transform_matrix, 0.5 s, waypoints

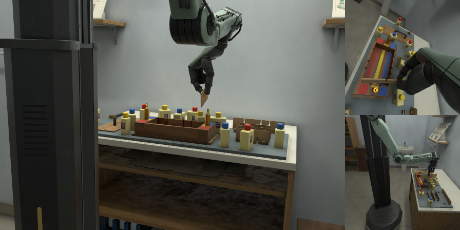R 233 527 181, 14 -10 -98, -75 63 -18, 0, tips 19 43 148, 26 59 146, 8 52 89, -13 49 80. Base. Camera 113 -706 327, 1 98 -19, 100 0 3
matrix: -0.642 -0.753 0.144 0.233 -0.767 0.634 -0.103 0.527 -0.014 -0.176 -0.984 0.181; gripper: 0.000; thumb: 0.019 0.043 0.148; index: 0.026 0.059 0.146; middle: 0.008 0.052 0.089; ring: -0.013 0.049 0.080
base: 0.000 0.000 0.000

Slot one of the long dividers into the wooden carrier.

matrix: -0.109 -0.979 0.170 0.171 -0.994 0.107 -0.018 0.514 -0.001 -0.171 -0.985 0.173; thumb: 0.020 0.047 0.147; index: 0.026 0.055 0.144; ring: -0.014 0.048 0.080
base: 0.000 0.000 -0.001
